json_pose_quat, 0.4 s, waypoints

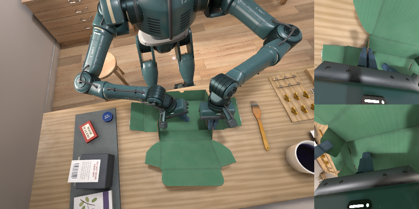R 482 2 16, 27 53 -80, -10 -81 -57, 0. L 546 85 66, 33 -5 -94, -15 -99 -1, 3. Base. Camera 680 -101 680, -40 -2 -91, 16 98 -9
{"right": {"position": [0.482, 0.002, 0.016], "rotation": [0.293, -0.945, 0.091, -0.117], "gripper": 0.000}, "left": {"position": [0.546, 0.085, 0.066], "rotation": [0.010, 0.982, -0.076, 0.170], "gripper": 0.003}, "base": [0.000, 0.000, 0.000]}

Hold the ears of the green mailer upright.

{"right": {"position": [0.478, 0.002, -0.006], "rotation": [0.277, -0.951, 0.092, -0.104]}, "left": {"position": [0.518, 0.087, 0.060], "rotation": [0.018, 0.970, -0.081, 0.227], "gripper": 0.005}}
